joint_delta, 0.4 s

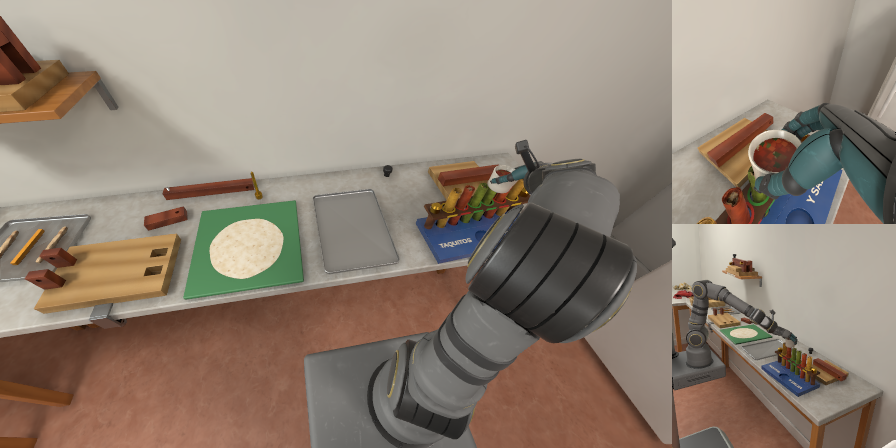R joints 28 4 -26 110 56 23 -8, 431 -340 219, 65 20 -73, 29 -96 0, 50, tips 13 7 104, 18 69 105, 3 69 105. Torso joints 522. Base. Head -10 50. Camera 15 145 630, 63 -11 -77, -17 -99 0

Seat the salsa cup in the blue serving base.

R603605506565850604058486t501514499i500491499m500494499 B500500500 E500500
